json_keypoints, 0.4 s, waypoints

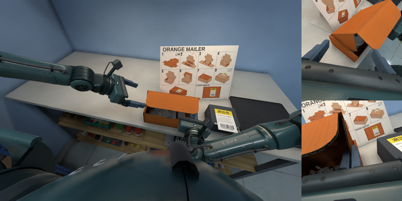R 450 -106 106, 99 -5 -9, -6 -100 -4, 2. L 427 140 174, 44 -66 -61, -86 -51 -7, 110. Base. Camera 106 17 507, 66 14 -74, 21 -98 0
{"right": {"points": [330.6, -99.4, 116.6, 450.6, -94.4, 106.2, 449.3, -116.8, 105.2]}, "left": {"points": [373.7, 219.1, 246.6, 371.3, 106.6, 169.5, 482.2, 173.1, 177.9]}, "base": [0.0, 0.0, 0.000]}

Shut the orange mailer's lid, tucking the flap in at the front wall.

{"right": {"points": [331.6, -98.5, 116.1, 451.5, -96.2, 105.1, 450.2, -116.1, 104.4]}, "left": {"points": [402.9, 210.6, 295.4, 369.9, 117.3, 201.6, 492.9, 157.4, 207.9]}, "base": [0.1, -0.2, 0.000]}
